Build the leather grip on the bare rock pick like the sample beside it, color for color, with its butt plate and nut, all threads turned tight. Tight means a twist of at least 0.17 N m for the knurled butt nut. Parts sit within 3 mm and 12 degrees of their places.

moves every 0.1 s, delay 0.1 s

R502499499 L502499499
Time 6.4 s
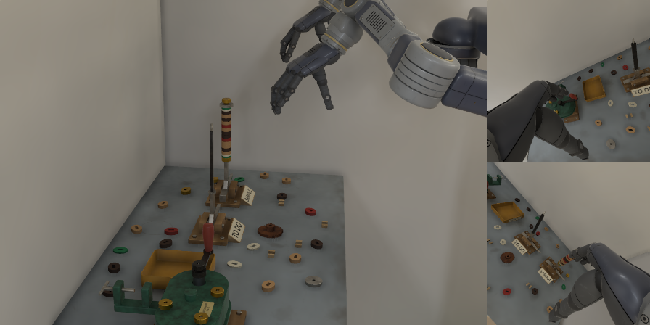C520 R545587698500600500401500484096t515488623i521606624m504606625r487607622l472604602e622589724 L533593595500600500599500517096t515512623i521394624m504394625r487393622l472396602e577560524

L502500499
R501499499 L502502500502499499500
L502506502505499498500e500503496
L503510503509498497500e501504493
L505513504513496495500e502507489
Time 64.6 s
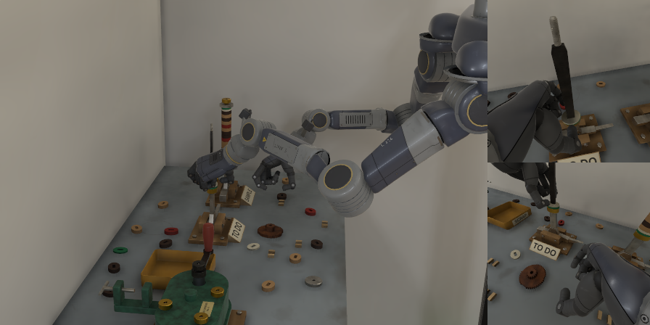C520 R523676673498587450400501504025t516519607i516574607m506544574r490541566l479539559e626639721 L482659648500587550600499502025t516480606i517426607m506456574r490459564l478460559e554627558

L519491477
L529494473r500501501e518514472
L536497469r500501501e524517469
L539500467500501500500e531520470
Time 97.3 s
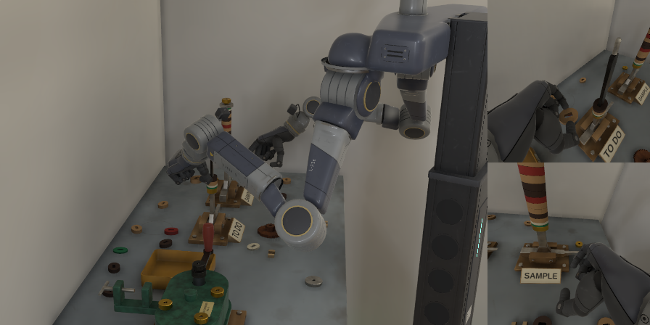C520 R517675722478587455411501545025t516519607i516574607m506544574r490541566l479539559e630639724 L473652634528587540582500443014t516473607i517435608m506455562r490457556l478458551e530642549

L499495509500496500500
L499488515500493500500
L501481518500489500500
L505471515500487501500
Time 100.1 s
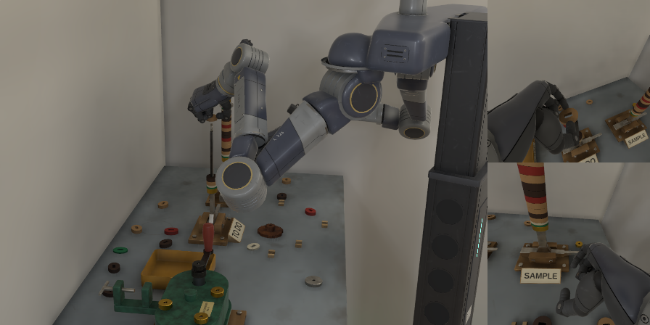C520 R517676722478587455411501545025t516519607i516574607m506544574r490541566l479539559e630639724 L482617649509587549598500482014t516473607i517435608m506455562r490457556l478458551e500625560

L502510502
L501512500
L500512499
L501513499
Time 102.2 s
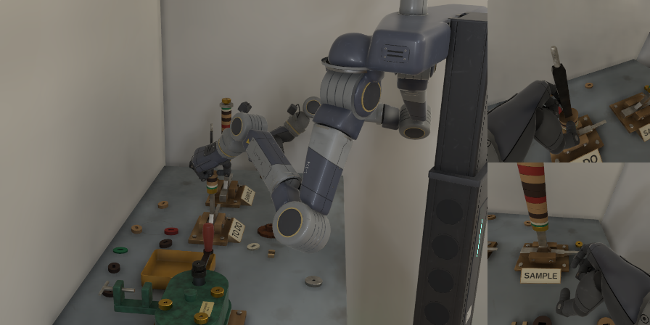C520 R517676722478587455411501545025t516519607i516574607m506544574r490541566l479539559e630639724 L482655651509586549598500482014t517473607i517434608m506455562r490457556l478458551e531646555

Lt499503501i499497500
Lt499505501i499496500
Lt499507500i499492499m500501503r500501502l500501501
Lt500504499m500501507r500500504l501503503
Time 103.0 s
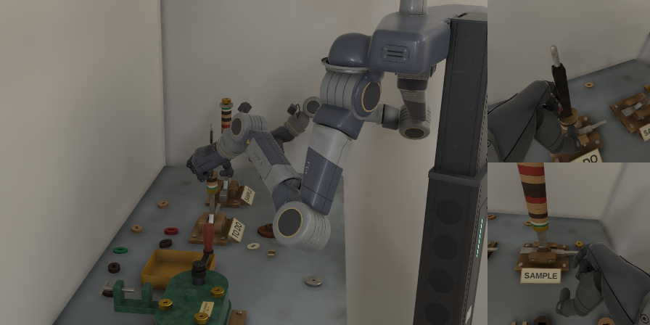C520 R517676722478587455411501545025t516519607i516574607m506544574r490541566l479539559e630639724 L482655651509586549598500482025t516481607i516425607m506457571r490460561l478460555e531646555

L500497498m500499502l501500504
L500494495l500500502
L499489493r500500501
L496482490
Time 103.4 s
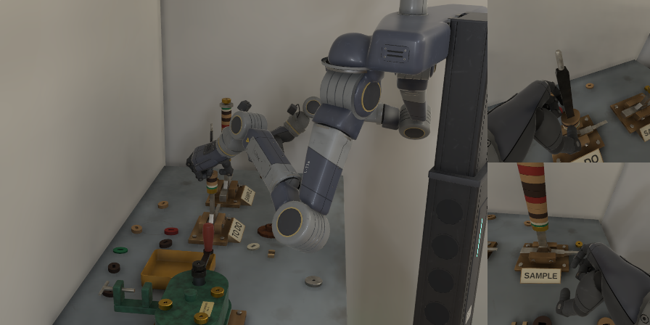C520 R517676722478587455411501545025t516519607i516574607m506544574r490541566l479539559e630639724 L481653649509586550598500482025t516481607i516425608m506456574r490460566l479461559e530646554

L493474488e481487493
L489467487e473481492
L485460487500501500500e468476493
L483459489e467473494
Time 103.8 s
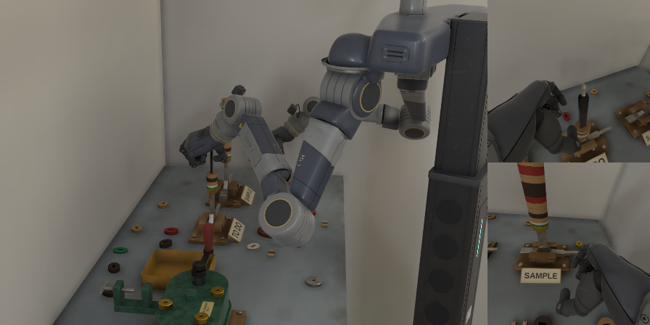C520 R517676722478587455411501545025t516519607i516574607m506544574r490541566l479539559e630639724 L477641645509586549598500482025t516481607i516425608m506456574r490460566l479461560e523641552

L482463492500502500500
L481474499500504500500
L479489509500506500500
L478506519500508500500
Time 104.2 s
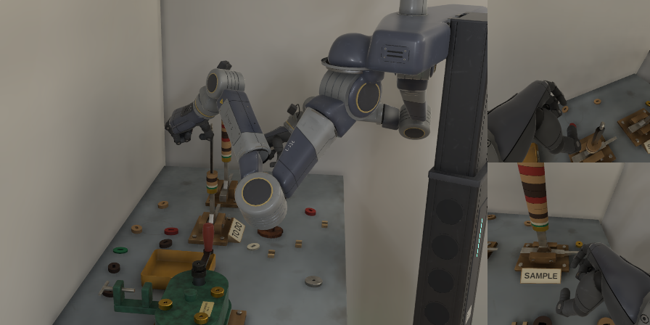C520 R517676722478587455411501545025t516519607i516574607m506544574r490541566l479539559e630639724 L467628644512587548597500476025t516481607i516425608m506456574r490460566l479461560e509629551

L477521527500509500500
L477529531500510500500e490501517
L477532533501511501500e489500519
L478533532501510501500e489500521
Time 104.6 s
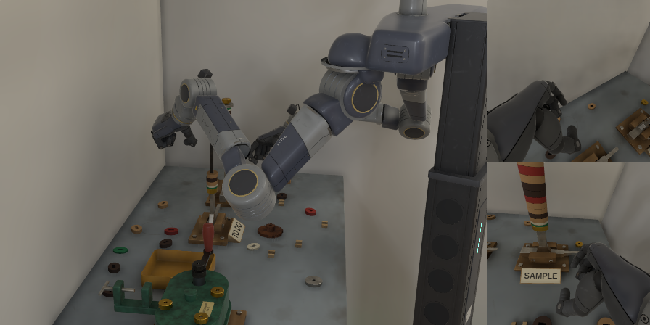C520 R517676722478587455411501545025t516519607i516574607m506544574r490541566l479539559e630639724 L458637655519587546593499463025t516481607i516425608m506456574r490460566l479461560e505628557

L481536531500509501500
L484539529500508501500
L487541527500507500500
L489543526500506501500
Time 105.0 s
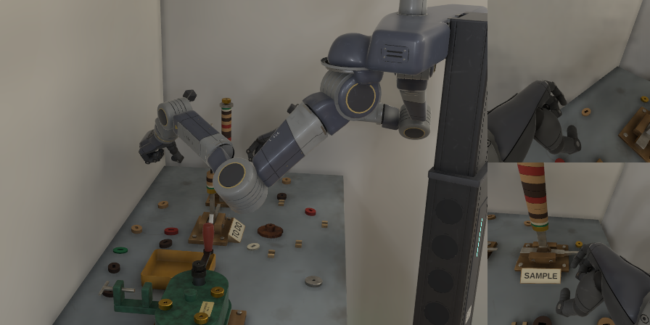C520 R517676722478587455411501545025t516519607i516574607m506544574r490541566l479539559e630639724 L449655670526586543586499449025t516481607i516425608m506456574r490460566l479461560e500629570

L491545525500505501500e497504526
L492546525500504501500e497502528
L492545524500504501500e497501532
L493543522500504501500e498501534
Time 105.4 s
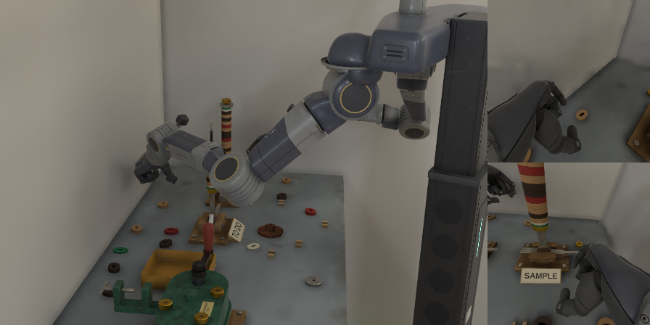C520 R517676722478587455411501545025t516519607i516574607m506544574r490541566l479539559e630639724 L446672680529587541582499443025t516481607i516425608m506456574r490460566l479461560e499630579

L493537520500504501500
L495528515500503500500
L497518509500502500500
L499510504
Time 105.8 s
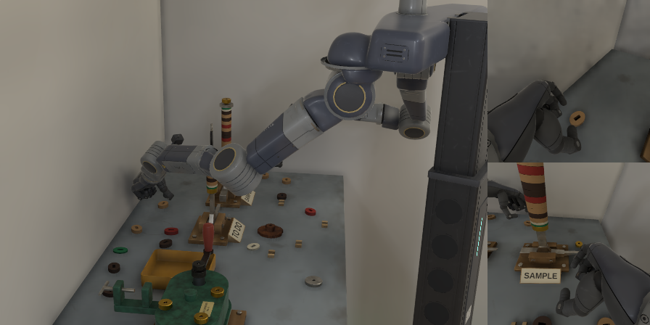C520 R517676722478587455411501545025t516519607i516574607m506544574r490541566l479539559e630639724 L442687689532586539579499439025t516481607i516425608m506456574r490460566l479461560e498629595

hold
hold
hold
hold
hold
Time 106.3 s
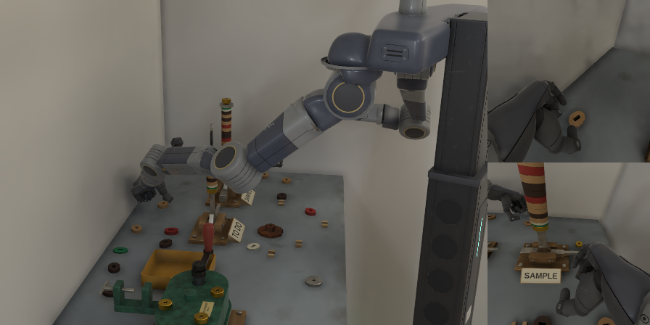C520 R517676722478587455411501545025t516519607i516574607m506544574r490541566l479539559e630639724 L442689689531587539579499439025t516481607i516425608m506456574r490460566l479461560e498629596

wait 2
L502501500
L503504501
L505508503501500501500
L506510504
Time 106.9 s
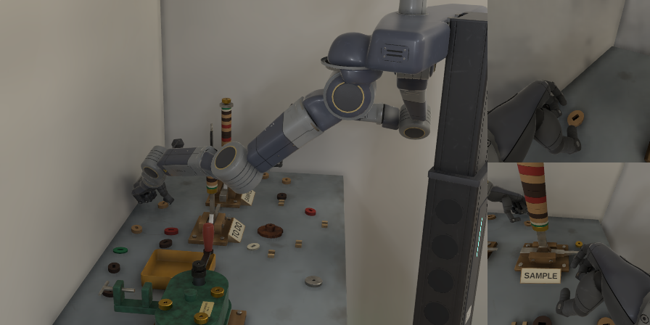C520 R517676722478587455411501545025t516519607i516574607m506544574r490541566l479539559e630639724 L443691690531587539579500439025t516481607i516425608m506456574r490460566l479461560e499630597

L506510504
L504509504
L504507503
L503503501
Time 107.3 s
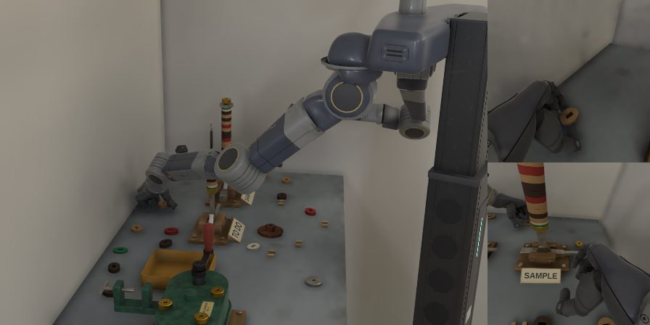C520 R517676722478587455411501545025t516519607i516574607m506544574r490541566l479539559e630639724 L445695692531587540579500439025t516481607i516425608m506456574r490460566l479461560e501631600

hold
L501499499
Lt501497500i501504500
Lt501496500i501505500
Li501505500
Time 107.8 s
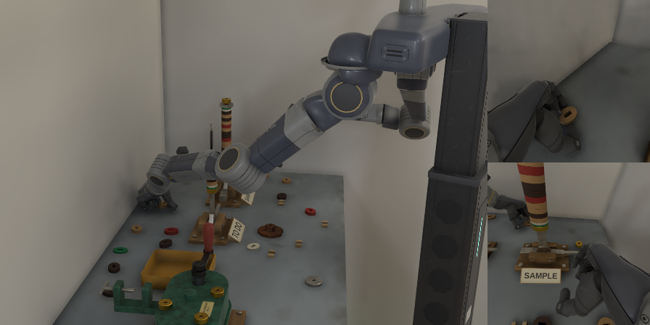C520 R517676722478587455411501545025t516519607i516574607m506544574r490541566l479539559e630639724 L445695692531587540579500439021t517478607i517429608m506456574r490460566l479461560e501631600

Li500505500
Lt500497500i500505500
Li500505500
Lt500497500i500505500
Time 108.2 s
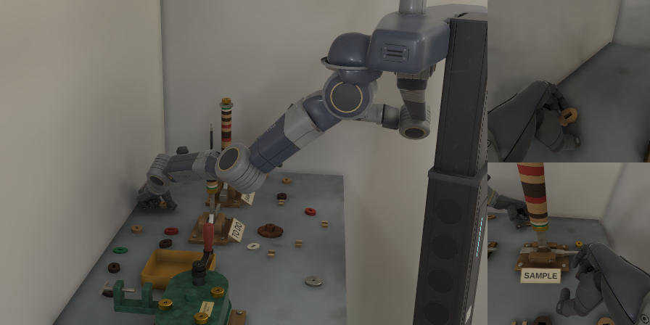C520 R517676722478587455411501545025t516519607i516574607m506544574r490541566l479539559e630639724 L445695692531587540579500439015t517475607i517434608m506456574r490460566l479461560e501631600

Lt500500499i500501499
Lt500498498i500502498m500500498r500500499l500500499
Lt501495498i501504497m500500497r500500497l501500497
Li501505498m500500497
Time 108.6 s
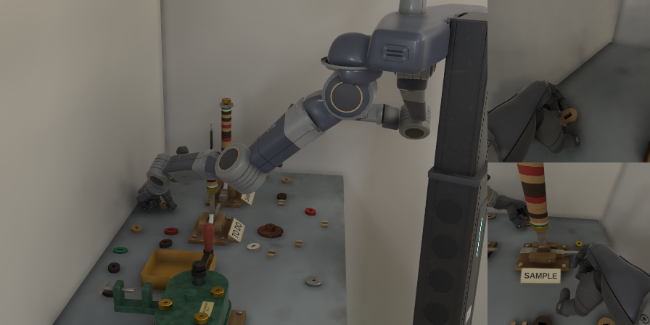C520 R517676722478587455411501545025t516519607i516574607m506544574r490541566l479539559e630639724 L445695692531587540579500439014t517474606i518435607m506456572r490460565l479461558e501631600

Lt500495499i501507498m500500497r500500497l501499497
Lt500495498m500500497r500500497l501500497
Lm500500497r500500497l500500498
Lm500500497r500500497l500500498
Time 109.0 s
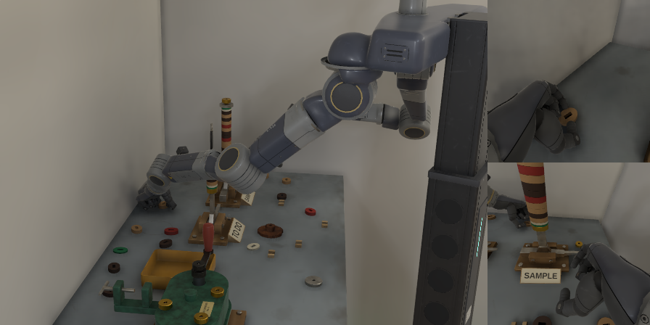C520 R517676722478587455411501545025t516519607i516574607m506544574r490541566l479539559e630639724 L445695692531587540579500439014t517474607i517435608m507456569r490460561l479461555e501631600

hold
L501497499m500500497r500499497l500499498
L501493499
L501487499m500500497l500499498
L501480498m500499498r499499499
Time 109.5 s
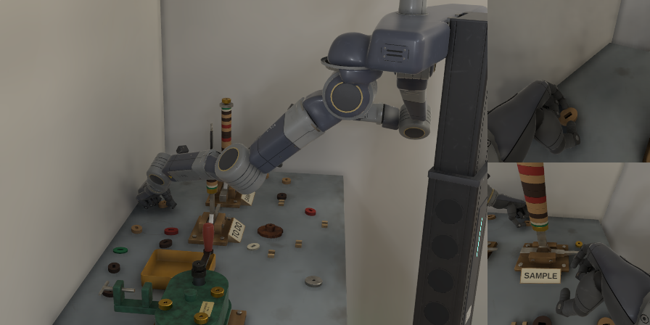C520 R517676722478587455411501545025t516519607i516574607m506544574r490541566l479539559e630639724 L445694692530587540579500439013t517473607i517434608m507456565r491459557l479460552e500631598

L502473494500499500500
L504467489500498500500e493495476
L506462483500497500500r500499499l500499499e494495470
L506457478500496500500e496496468
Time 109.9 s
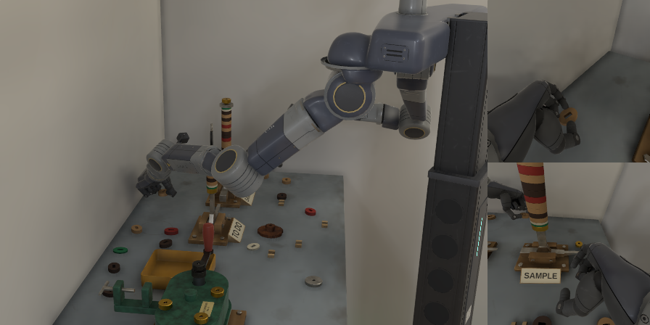C520 R517676722478587455411501545025t516519607i516574607m506544574r490541566l479539559e630639724 L446683690530587540580500440014t517473607i517434608m507455563r490459557l479459551e498630591

L507455475500495499500e499496468
L508454473500495499500e501496470
L509453473500495500500e501494473
L509453473500495500500e500492476
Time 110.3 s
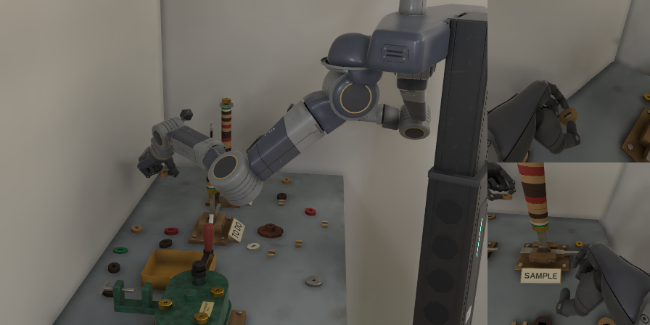C520 R517676722478587455411501545025t516519607i516574607m506544574r490541566l479539559e630639724 L449661678526587543585501447014t517473607i517434608m507455563r490458556l478458550e498628574

L509453472500495499500e499491478
L510454472500495499500e499490479
L515458472500495499500e501491479
L520461471500495499500
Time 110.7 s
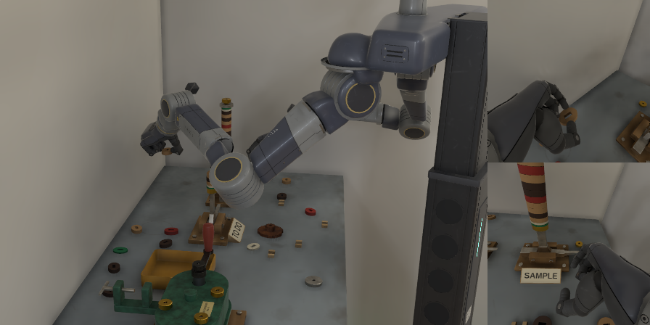C520 R517676722478587455411501545025t516519607i516574607m506544574r490541566l479539559e630639724 L453642666522587545589501455014t517473607i517434608m507455563r490458556l478458550e499624563

L526465469500496499500
L531468468500497500500
L534470470500497500500e509495478
L536472472500498499500e508493479
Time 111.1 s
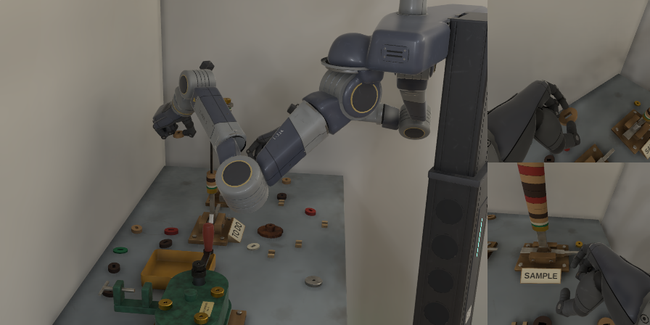C520 R517676722478587455411501545025t516519607i516574607m506544574r490541566l479539559e630639724 L462629654519587546592501460014t517473607i517434608m507455563r490458556l478458550e502624556

L535476477499499499500
L531480483
L523486489
L515492494500501499500
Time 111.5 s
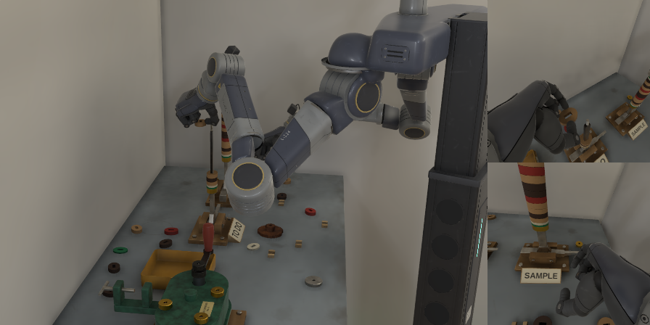C520 R517676722478587455411501545025t516519607i516574607m506544574r490541566l479539559e630639724 L478617643518587546593501463014t517473607i517434608m507455563r490458556l478458550e505621548

L507496497
hold
hold
hold
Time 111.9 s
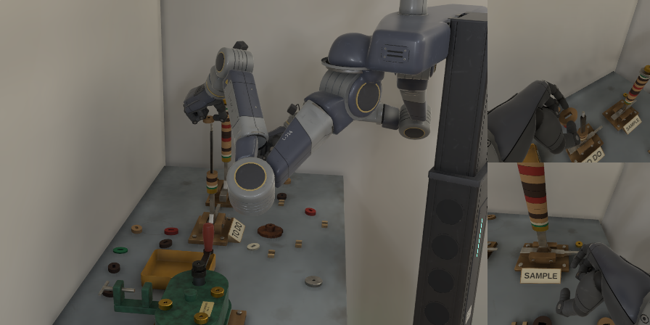C520 R517676722478587455411501545025t516519607i516574607m506544574r490541566l479539559e630639724 L480616642518587546593500463014t517473607i517434608m507455563r490458556l478458550e505621548

hold
hold
L502499502
L502499506
L503500511500501500500
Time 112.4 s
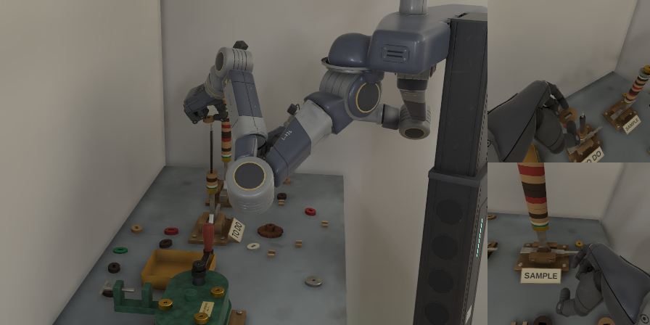C520 R517676722478587455411501545025t516519607i516574607m506544574r490541566l479539559e630639724 L480616643519587546593500463014t517473607i517434608m507455563r490458556l478458550e505621548

L503500514
L504501515500501500500e491496508
L504503513e494498507
L502506508e499503504
